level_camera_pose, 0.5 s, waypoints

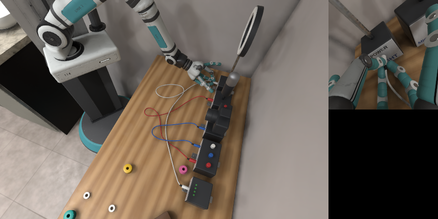R 258 667 601, 86 39 -33, -36 92 14, 6, tips 0 -6 144, 101 -33 138, 10 10 146, -10 10 145, -100 -32 138. Camera 719, -1 85 53, 100 1 0
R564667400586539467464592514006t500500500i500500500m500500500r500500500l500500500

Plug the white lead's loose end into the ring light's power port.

R567666399587537467465593513000m495496498r505497498l499500500
